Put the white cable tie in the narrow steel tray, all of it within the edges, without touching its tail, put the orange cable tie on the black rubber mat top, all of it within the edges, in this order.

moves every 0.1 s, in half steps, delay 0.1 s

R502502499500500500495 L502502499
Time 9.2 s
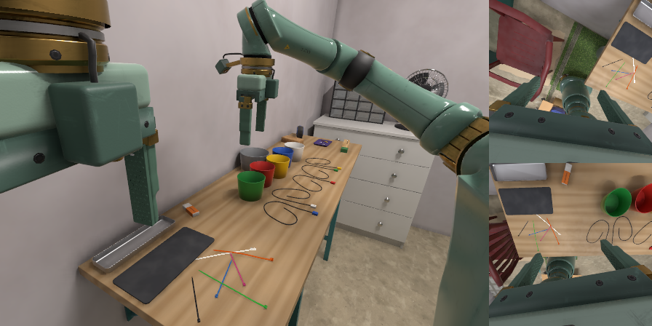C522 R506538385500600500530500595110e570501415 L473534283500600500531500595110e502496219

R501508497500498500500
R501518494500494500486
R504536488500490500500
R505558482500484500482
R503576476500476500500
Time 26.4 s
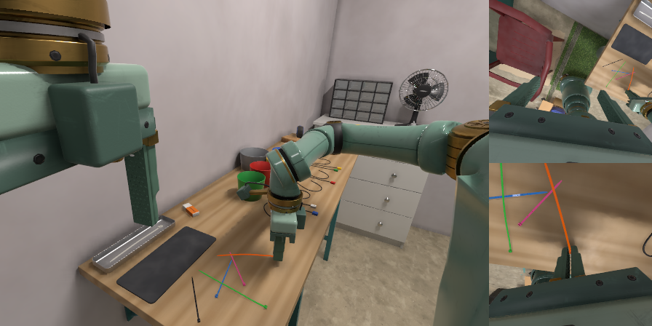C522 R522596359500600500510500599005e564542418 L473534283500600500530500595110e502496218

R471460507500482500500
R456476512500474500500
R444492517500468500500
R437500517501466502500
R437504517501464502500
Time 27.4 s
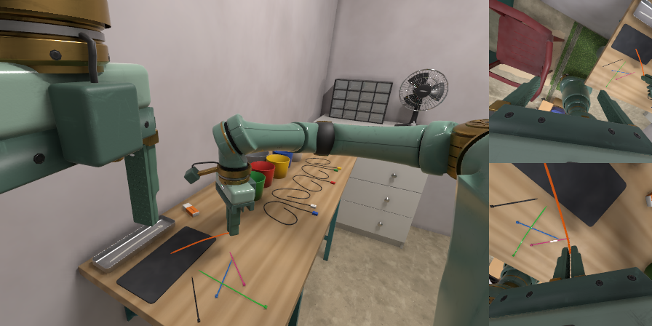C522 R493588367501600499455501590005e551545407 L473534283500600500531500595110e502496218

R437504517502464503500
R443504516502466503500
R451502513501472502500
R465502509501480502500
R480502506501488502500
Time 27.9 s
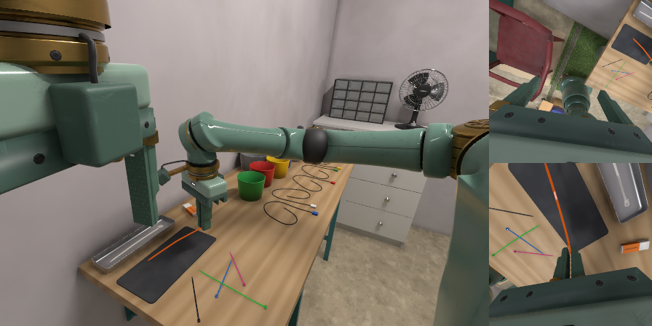C522 R478589371501600499431501572005e544546397 L473534283500600500531500595110e502496219

R491502504501494502500
hold
hold
hold
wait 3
R502508499
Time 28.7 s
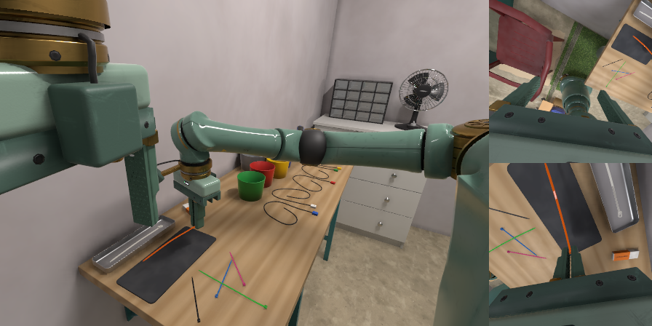C522 R476589371500600500428500569005e543546396 L473534283500600500530500595110e502496218

R500516500
R500526500
R500536500
R500540500
R499538503
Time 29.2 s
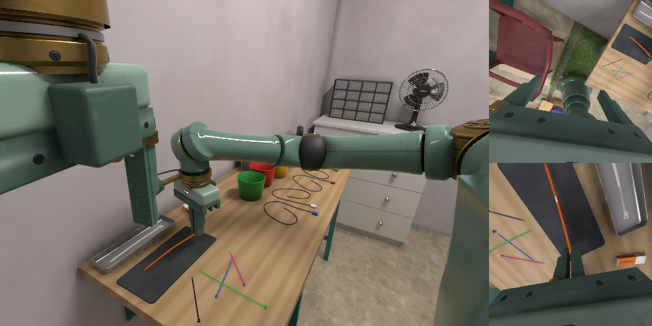C522 R476596371500600500428500569005e544551395 L473534283500600500530500595110e502496218

R500528500
R500518500
R502510499
R502506499500500500510
hold
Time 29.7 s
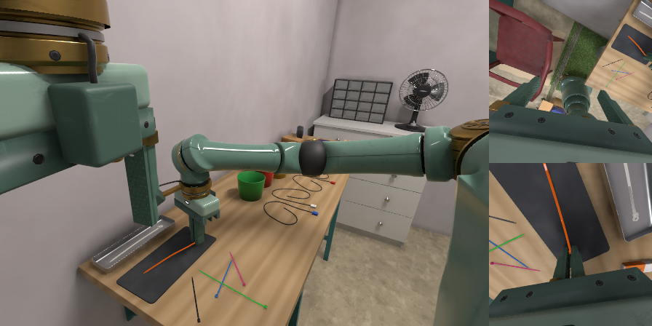C522 R476601371500600500428500569015e544553395 L473534283500600500530500595110e502496218

hold
hold
R500492500
R502480499501500502508
R506460498
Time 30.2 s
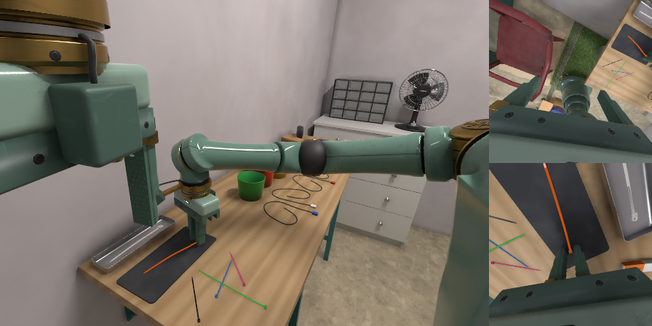C522 R476599371500600500428500569023e544552395 L473534283500600500530500595110e502496218

R512442497500500500524
R520424494
R529416490499500498525
R534418490
R534430490499500498508
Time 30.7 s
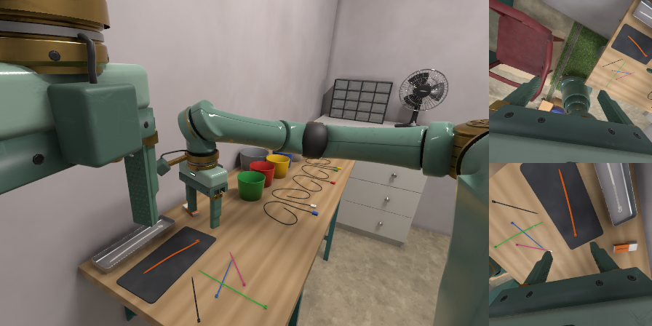C522 R481579369500600500428500569072e545540401 L473534283500600500531500595110e502496218

R526450492
R517470493e504482507
R508486497
hold
hold
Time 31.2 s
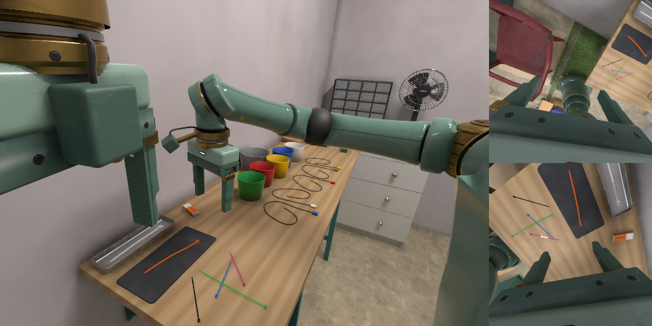C522 R485571368500600500428500569080e546535403 L473534283500600500530500595110e502496218

hold
hold
hold
hold
hold
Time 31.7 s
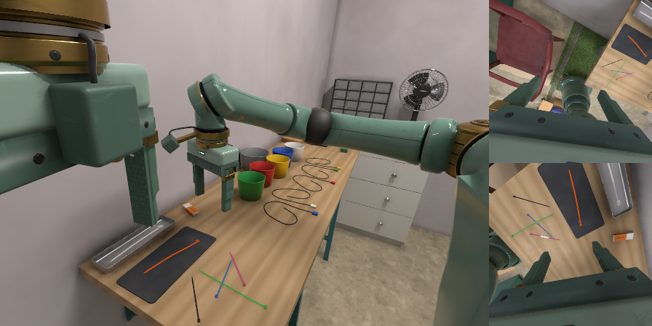C522 R485571368500600500428501569080e546535403 L473534283500600500531500595110e502496218

hold
hold
hold
hold
hold
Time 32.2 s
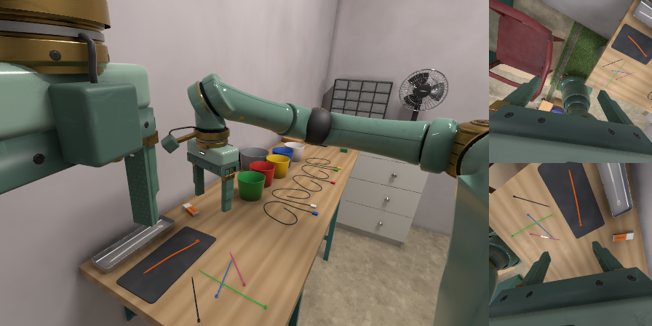C522 R485571368500600500428500569080e546535403 L473534283500600500531500595110e502496218

done
